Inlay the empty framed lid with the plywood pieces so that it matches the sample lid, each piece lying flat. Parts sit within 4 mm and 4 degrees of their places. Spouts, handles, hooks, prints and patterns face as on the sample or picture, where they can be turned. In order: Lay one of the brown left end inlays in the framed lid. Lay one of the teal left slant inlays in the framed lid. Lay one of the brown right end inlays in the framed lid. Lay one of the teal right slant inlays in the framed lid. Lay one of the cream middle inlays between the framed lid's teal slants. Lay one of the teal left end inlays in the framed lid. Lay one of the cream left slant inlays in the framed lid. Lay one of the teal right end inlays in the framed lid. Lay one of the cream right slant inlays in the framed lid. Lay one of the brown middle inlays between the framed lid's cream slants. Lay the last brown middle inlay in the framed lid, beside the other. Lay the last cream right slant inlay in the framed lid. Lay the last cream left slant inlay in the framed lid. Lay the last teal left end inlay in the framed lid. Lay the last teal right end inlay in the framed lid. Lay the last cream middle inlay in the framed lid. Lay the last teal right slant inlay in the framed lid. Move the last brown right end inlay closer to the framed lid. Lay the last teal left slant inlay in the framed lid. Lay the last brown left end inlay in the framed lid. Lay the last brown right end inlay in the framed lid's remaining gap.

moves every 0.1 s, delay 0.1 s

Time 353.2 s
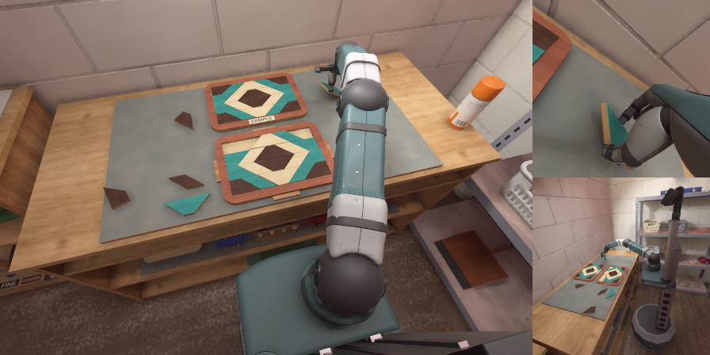C557 R564658461503600498513502599021t515522624i515572626m506544567e548584348 E487557

R471475477498491497500
R463484470498489496500
R460491467497488496500t501506499
R459495467497487496500t501507499i501493499m500500499
R458496467497487496500t501508499i501492499m500500498
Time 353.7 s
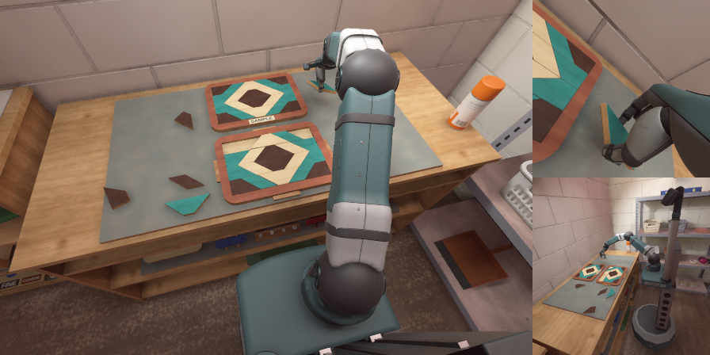C557 R545649445511599496493505600021t515522624i515572626m506544567e539563337 E487557

R458497467497486496500t501509498i501491498m500500497
R458498467497486496500t501510498
R458499467498486496500t501508498m500501498
R457499467498485496500m500501498
R457500466498485496500t500510498i501489498
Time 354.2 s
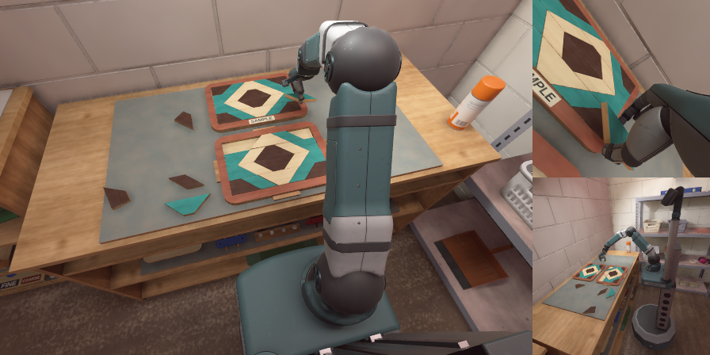C557 R524648427520598497468510594021t516522624i515572625m506545564e530550326 E487557

R457501466498485496500t500511498
R458501466498484496500t500512498
R458502466498484496500
R457503466498484496500
R457504466498483496500
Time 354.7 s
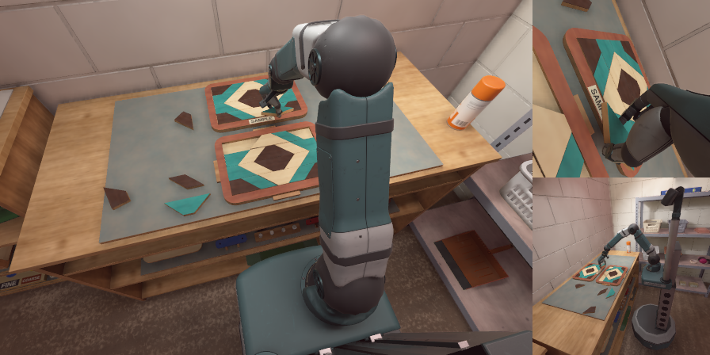C557 R502649409529596502442516580020t516523624i515572625m507545563e523543316 E487557

R457506466499483496500t500510498
R458508466499483496500
R461513468499484496500t500509498i501490498
R467519473499487497500
R480525483500492498500t501507499i501492499
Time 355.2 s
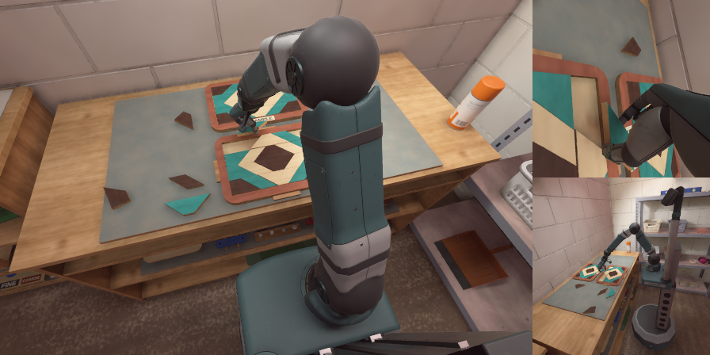C557 R482655392534593510422522559021t515523624i515572625m507545563e515542312 E487557

R492526494500497500500i501493499
R497516499t501506499m500500501
R498505500t500504499i501495499m500499502
Rm500499503
Ri500495499m500499503
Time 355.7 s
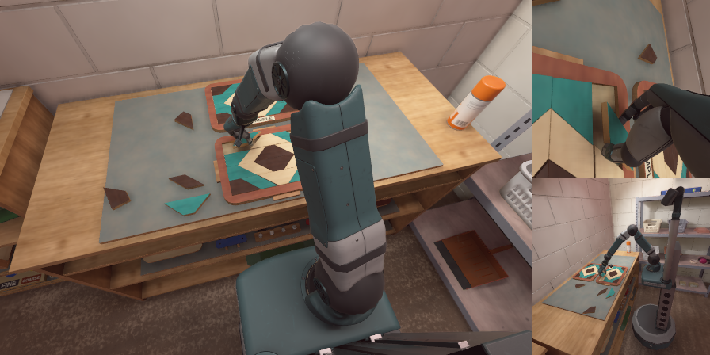C557 R480662391534593511421522557021t516522624i515572626m507545564e513544314 E487557

R500500500t500506499
R501501499501501501500
R502502498503502502500
hold
hold
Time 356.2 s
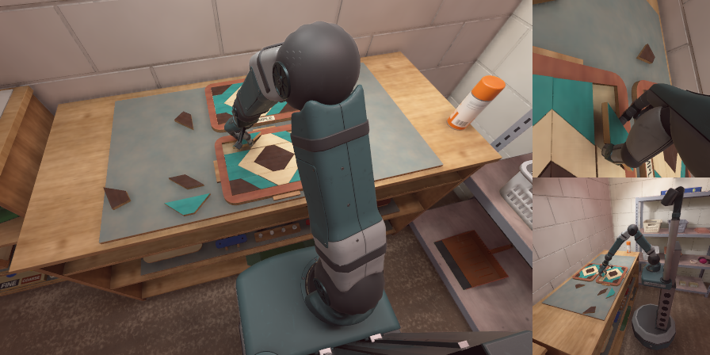C557 R480663390533594513422520559021t516522624i515572625m506544567e513544314 E487557

hold
R499505501499500499500
R499509501497499498500
R499510501
R500507500
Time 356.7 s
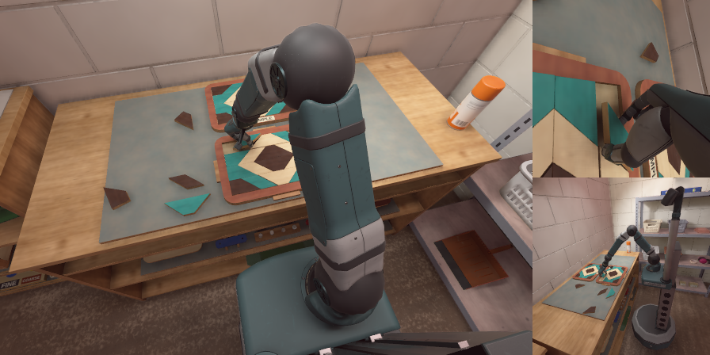C557 R480666391534593511421522558021t516522624i515572625m506544567e512545315 E487557

hold
R500501500
R500501500
hold
Rt499504500i501496500
